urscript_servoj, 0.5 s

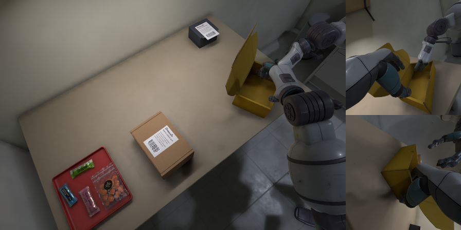R joints 46 55 -34 107 69 -37 -71, 736 -275 43, 69 -6 -72, 12 99 3, 17, tips 21 40 152, 30 77 154, 6 78 154. L joints 66 25 -42 105 61 -61 -6, 712 -89 171, 10 -33 -94, -49 80 -34, 71, tips 22 -13 153, 30 -103 155, 6 -107 154. Torso joints 469. Base. Camera 846 435 776, 22 -40 -89, -91 -41 -4
servoj([0.8002, 0.9667, -0.5923, 1.8663, 1.2074, -0.6468, -1.2386]) # right
rq_move(218) # right
set_thumb([0.021, 0.040, 0.152]) # right
set_index([0.030, 0.077, 0.154]) # right
set_middle([0.006, 0.078, 0.154]) # right
servoj([1.1514, 0.4298, -0.7382, 1.8374, 1.0607, -1.0639, -0.1097]) # left
rq_move(102) # left
set_thumb([0.022, -0.013, 0.153]) # left
set_index([0.030, -0.103, 0.155]) # left
set_middle([0.006, -0.107, 0.154]) # left
set_torso([0.469])
set_base([0.000, 0.000, 0.0000])

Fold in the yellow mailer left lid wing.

servoj([1.0754, 0.9384, -0.6367, 1.7950, 1.4676, -1.1613, -1.0200]) # right
rq_move(121) # right
set_thumb([0.021, 0.015, 0.153]) # right
set_index([0.030, 0.101, 0.155]) # right
set_middle([0.006, 0.101, 0.155]) # right
servoj([0.9452, 0.5002, -0.5058, 1.8870, 1.1104, -0.8994, 0.1624]) # left
rq_move(180) # left
set_thumb([0.022, -0.031, 0.153]) # left
set_index([0.030, -0.084, 0.155]) # left
set_middle([0.006, -0.085, 0.155]) # left
set_base([0.000, 0.000, -0.0001])
